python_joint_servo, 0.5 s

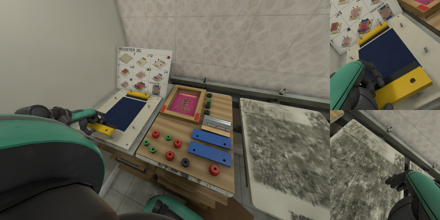R joints 13 42 15 126 43 -94 14, 448 -328 957, 1 -2 -100, 100 -1 1, 96, tips 15 -12 123, 21 106 124, 4 106 125, -13 107 122, -28 104 102. L joints -39 20 69 132 71 -78 -15, 224 515 874, 3 -10 -99, -99 -16 -2, 20, tips 17 -21 108, 18 -69 108, 7 -45 63, -10 -43 56, -22 -41 51. Torso joints 230. Base. Head 30 38. Camera 119 71 1286, 60 38 -71, 49 -87 -4
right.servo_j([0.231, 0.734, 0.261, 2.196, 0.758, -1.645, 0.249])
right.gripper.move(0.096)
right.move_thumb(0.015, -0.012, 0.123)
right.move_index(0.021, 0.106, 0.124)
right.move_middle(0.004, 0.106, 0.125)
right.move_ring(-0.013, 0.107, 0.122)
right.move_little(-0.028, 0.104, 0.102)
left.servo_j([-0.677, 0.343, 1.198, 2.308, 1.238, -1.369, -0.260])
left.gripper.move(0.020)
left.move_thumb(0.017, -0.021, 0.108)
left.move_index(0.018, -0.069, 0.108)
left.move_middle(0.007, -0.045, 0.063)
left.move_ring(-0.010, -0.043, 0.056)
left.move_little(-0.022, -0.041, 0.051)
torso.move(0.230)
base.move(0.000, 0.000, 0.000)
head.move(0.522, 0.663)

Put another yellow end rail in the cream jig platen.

left.servo_j([-0.675, 0.320, 1.166, 2.298, 1.215, -1.342, -0.285])
left.gripper.move(0.005)
left.move_thumb(0.018, -0.031, 0.104)
left.move_index(0.020, -0.056, 0.101)
left.move_ring(-0.011, -0.043, 0.056)
left.move_little(-0.021, -0.041, 0.051)
